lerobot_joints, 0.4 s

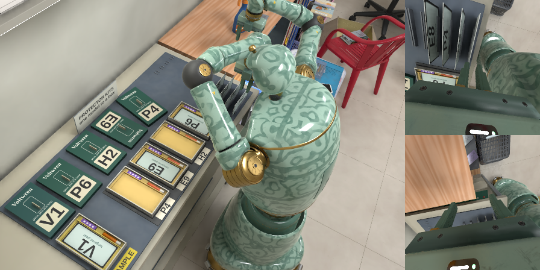R joints 154 81 -107 118 -127 144 -108, 421 -397 973, 0 0 -100, -100 -2 0, 75. L joints 143 -14 -84 97 153 -101 53, 301 -139 962, 1 0 -100, -100 -1 -1, 15. Torso joints 145. Base. Camera 37 846 1898, 24 -58 -78, -86 -50 11
{"right_j1.pos": 154.3, "right_j2.pos": 80.6, "right_j3.pos": -107.1, "right_j4.pos": 117.7, "right_j5.pos": -127.1, "right_j6.pos": 143.6, "right_j7.pos": -108.3, "right_grip.pos": 68, "left_j1.pos": 143.3, "left_j2.pos": -14.0, "left_j3.pos": -84.1, "left_j4.pos": 97.1, "left_j5.pos": 153.3, "left_j6.pos": -100.7, "left_j7.pos": 53.0, "left_grip.pos": 14, "t1.pos": 144.5, "forward.pos": 0.0, "left.pos": 0.0, "turn_left.pos": 0.0}

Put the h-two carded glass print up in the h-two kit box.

{"right_j1.pos": 154.3, "right_j2.pos": 80.6, "right_j3.pos": -107.1, "right_j4.pos": 117.7, "right_j5.pos": -127.1, "right_j6.pos": 143.7, "right_j7.pos": -108.3, "right_grip.pos": 68, "left_j1.pos": 139.0, "left_j2.pos": -15.5, "left_j3.pos": -87.8, "left_j4.pos": 99.0, "left_j5.pos": 145.8, "left_j6.pos": -96.5, "left_j7.pos": 52.9, "left_grip.pos": 14, "t1.pos": 144.5, "forward.pos": 0.1, "left.pos": -0.1, "turn_left.pos": 0.0}
